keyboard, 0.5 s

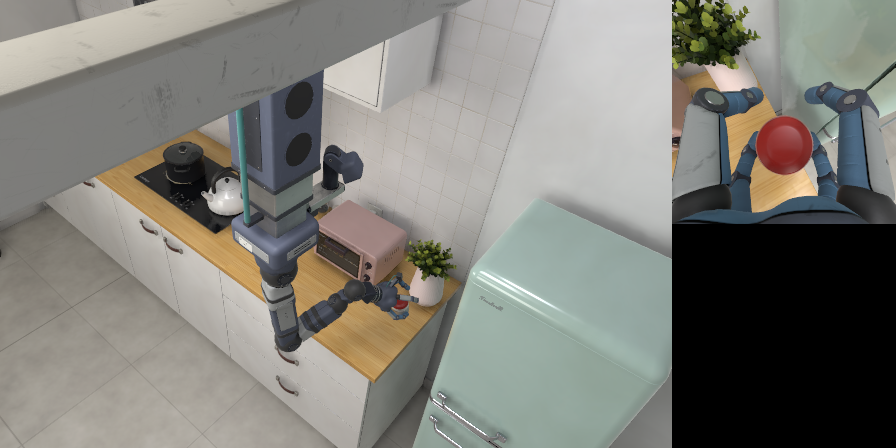R 326 1411 1209, 77 54 33, -7 59 -80, 74, tips 0 -42 147, 42 0 147, 3 47 147, -46 -3 147. Base. Camera 1680, 4 66 75, 100 -6 0

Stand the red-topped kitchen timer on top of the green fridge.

> d7 r51 w3 x15 middle -2 -4 -2 ring 3 2 -2
